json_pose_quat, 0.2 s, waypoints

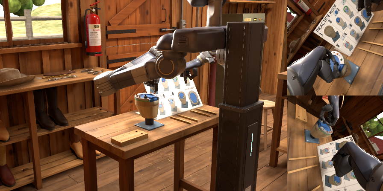R 369 -245 1018, 25 0 -97, 63 76 16, 0, tips 21 44 80, 17 48 125, 7 44 74, -10 40 66, -22 39 60. L 398 -18 994, -1 0 -100, -86 51 1, 3, tips 18 -33 106, 18 -58 108, 7 -45 63, -10 -43 56, -22 -42 51. Base. Camera -748 1137 1394, 71 -66 -25, -69 -73 -1
{"right": {"position": [0.369, -0.245, 1.018], "rotation": [0.120, 0.346, 0.929, 0.043], "gripper": 0.000, "thumb": [0.021, 0.044, 0.080], "index": [0.017, 0.048, 0.125], "middle": [0.007, 0.044, 0.074], "ring": [-0.010, 0.040, 0.066], "little": [-0.022, 0.039, 0.060]}, "left": {"position": [0.398, -0.018, 0.994], "rotation": [0.003, 0.493, -0.870, -0.002], "gripper": 0.003, "thumb": [0.018, -0.033, 0.106], "index": [0.018, -0.058, 0.108], "middle": [0.007, -0.045, 0.063], "ring": [-0.010, -0.043, 0.056], "little": [-0.022, -0.042, 0.051]}, "base": [0.000, 0.000, 0.000]}

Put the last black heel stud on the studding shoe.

{"right": {"position": [0.370, -0.245, 1.018], "little": [-0.022, 0.039, 0.059]}, "left": {"position": [0.409, -0.041, 0.986], "rotation": [0.000, 0.491, -0.871, 0.001], "gripper": 0.000, "thumb": [0.018, -0.040, 0.103], "index": [0.020, -0.050, 0.103], "ring": [-0.010, -0.044, 0.055]}}
